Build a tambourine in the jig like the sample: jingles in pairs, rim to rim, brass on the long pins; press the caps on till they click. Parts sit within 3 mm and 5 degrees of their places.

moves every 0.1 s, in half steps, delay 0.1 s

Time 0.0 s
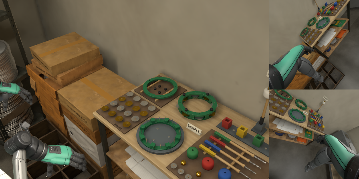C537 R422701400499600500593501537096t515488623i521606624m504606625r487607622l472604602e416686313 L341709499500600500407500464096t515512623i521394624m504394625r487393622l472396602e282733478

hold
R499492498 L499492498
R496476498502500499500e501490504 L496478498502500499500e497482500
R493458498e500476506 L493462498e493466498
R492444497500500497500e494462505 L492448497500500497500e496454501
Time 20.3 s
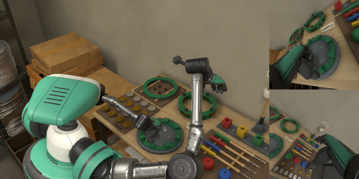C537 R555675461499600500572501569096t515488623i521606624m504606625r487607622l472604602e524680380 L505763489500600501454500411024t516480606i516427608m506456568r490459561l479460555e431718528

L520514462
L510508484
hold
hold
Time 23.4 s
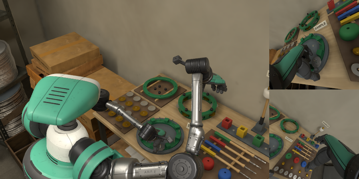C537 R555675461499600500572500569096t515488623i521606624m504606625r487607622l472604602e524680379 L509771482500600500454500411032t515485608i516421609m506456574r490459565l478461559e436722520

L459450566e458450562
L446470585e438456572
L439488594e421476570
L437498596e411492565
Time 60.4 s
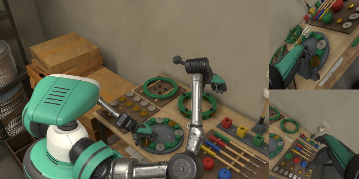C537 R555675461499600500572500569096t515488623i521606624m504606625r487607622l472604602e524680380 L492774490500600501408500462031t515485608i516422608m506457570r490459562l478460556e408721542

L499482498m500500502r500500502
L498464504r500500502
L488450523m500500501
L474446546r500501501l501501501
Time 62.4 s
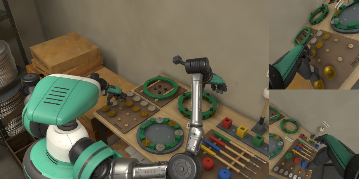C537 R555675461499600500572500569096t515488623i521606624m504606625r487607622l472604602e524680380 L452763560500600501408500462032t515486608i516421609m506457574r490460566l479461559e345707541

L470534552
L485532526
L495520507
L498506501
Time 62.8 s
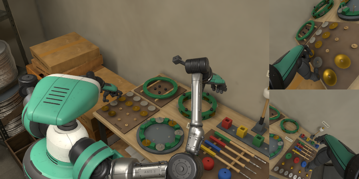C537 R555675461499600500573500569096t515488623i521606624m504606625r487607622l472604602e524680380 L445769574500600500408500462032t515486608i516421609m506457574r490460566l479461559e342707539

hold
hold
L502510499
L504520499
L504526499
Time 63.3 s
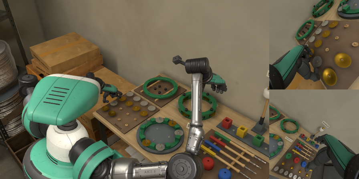C537 R555675461499600500573500569096t515488623i521606624m504606625r487607622l472604602e524680380 L444770574500600501408501462032t515486608i516421609m506457574r490460566l479461559e342707539

L502524499
L497514500
hold
L500500500
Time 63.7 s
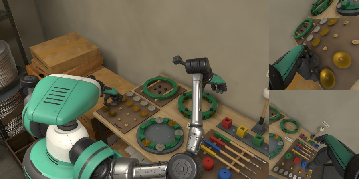C537 R555675461499600500572500569096t515488623i521606624m504606625r487607622l472604602e524680380 L445775574500600501408500462032t515486608i516421609m506457574r490460566l479461559e343708540

hold
Lt501497499i500503499
Lt501495499i501505499
Lt501495499
Li501504499
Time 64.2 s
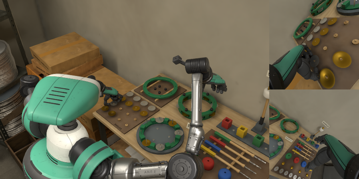C537 R555675461499600500572500569096t515488623i521606624m504606625r487607622l472604602e524680380 L445775574500600501408500462030t515484607i516422608m506457574r490460566l479461559e343708540

Lt501496500i501505500
hold
Lt500499499i500501499
Li500501499m500500497r500500498l500500498
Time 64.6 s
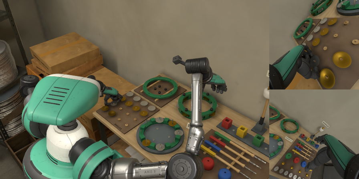C537 R555675461499600500572500569096t515488623i521606624m504606625r487607622l472604602e524680380 L445775574500600501408501462024t516480607i517427608m506457574r490460566l479461559e343708540

Lt500498499i500502499r500500497
Lm500500497l500500497
Lm500500497r500500497
Lr500499498l500499498
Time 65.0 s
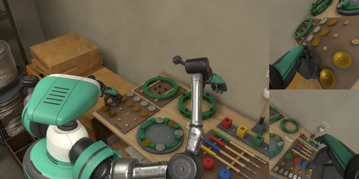C537 R555675461499600500572500569096t515488623i521606624m504606625r487607622l472604602e524680380 L445775574500600501408501462023t516480606i517427607m506457571r490460563l479461557e343708540

Lr500499498
Lm500500499
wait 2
L500498500
L500494500
L500482500
L502468496
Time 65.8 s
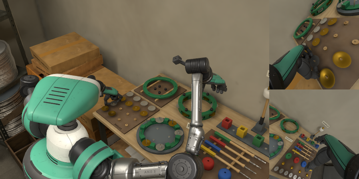C537 R555675461499600500573500569096t515488623i521606624m504606625r487607622l472604602e524680380 L445775574500600501408500462023t516480606i517427607m506456568r490459561l478460555e343708540

L511450482
L524440461
L541454437
L553474418i500504499e530498517
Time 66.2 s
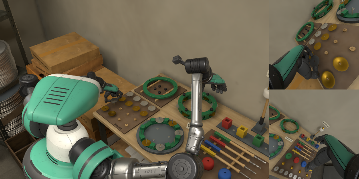C537 R555675461499600500573500569096t515488623i521606624m504606625r487607622l472604602e524680380 L447766570500600501408501462023t516480606i517427607m506456568r490459561l478460555e343707540

L560490407e541502520
L561496406e551508523
L560500404e559512523
L559500403e568512524
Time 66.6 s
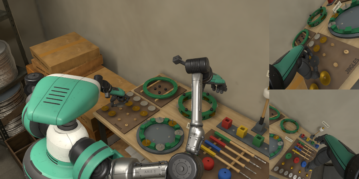C537 R555675461499600500572500569096t515488623i521606624m504606625r487607622l472604602e524680379 L459762552500600501408500462023t516480607i517427608m506456568r490459561l478460555e351708544

L560498404e575512523
L560500404e582514519
L560500404e591516514
L560500404499502498500e596516508
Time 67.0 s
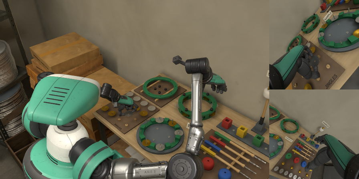C537 R555675461499600500573501569096t515488623i521606624m504606625r487607622l472604602e524680380 L471763532500600501408500462023t516480607i517427608m506456568r490459561l478460555e366710548

L557504409e596516502
L551508418
L538510439
L524512461
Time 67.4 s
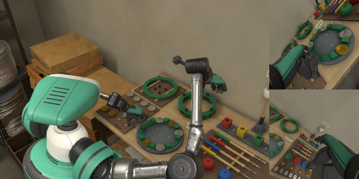C537 R555675461499600500573500569096t515488623i521606624m504606625r487607622l472604602e524680380 L481763516500600501407500462023t516480607i517427608m506456568r490459561l478460555e386714549

L511508482
L502504493
hold
hold
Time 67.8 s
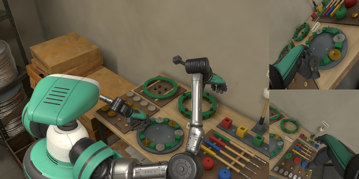C537 R555675461499600500572500569096t515488623i521606624m504606625r487607622l472604602e524680380 L485765508500600501407500462023t516480607i517427608m506456568r490459561l478460555e392716548

L500502500
L502506499
L502512499
L500518500
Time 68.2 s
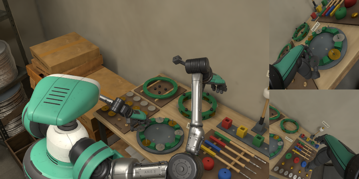C537 R555675461499600500572500569096t515488623i521606624m504606625r487607622l472604602e524680380 L485766508500600501407500463023t516480607i517427608m506456568r490459561l478460555e392716548

L498522501
L497526500
L499526498
L500524500
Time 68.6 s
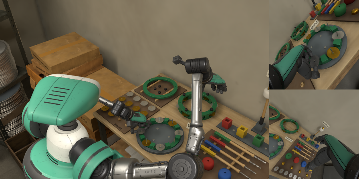C537 R555675461499600500573500569096t515488623i521606624m504606625r487607622l472604602e524680380 L485770508500600501407500463023t516480607i517427608m506456568r490459561l478460555e391718548

L500514500
hold
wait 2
Li500502500
Lt501500500i500501500
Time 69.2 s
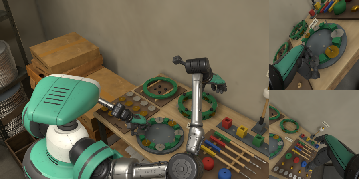C537 R555675461499600500573500569096t515488623i521606624m504606625r487607622l472604602e524680380 L485774508500600501407500463023t516480607i517427608m506456568r490459561l478460555e391720547

Lt500501500i500499500
Lt500502500i500498500
Lt499503500i500497500
Lt499505502i499494501m500500502r500500502l500500501
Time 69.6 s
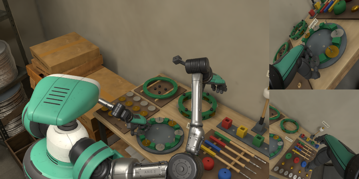C537 R555675461499600500572500569096t515488623i521606624m504606625r487607622l472604602e524680380 L485774508500600501407500463024t517480607i516427608m506456568r490459561l478460555e391720547

Lm500500504l501501503
Lm500500505
L500500500r500500502l501501503
Lr500500502l500500502
